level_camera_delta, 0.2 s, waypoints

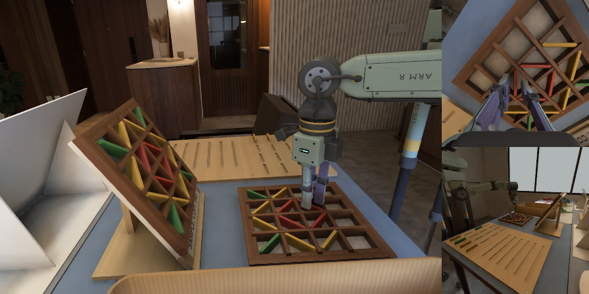R 170 316 468, 0 100 0, -69 0 -72, 21. Base. Camera 354, -2 38 92, 100 5 0

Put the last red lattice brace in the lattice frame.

R500480510500501500501 B500500500
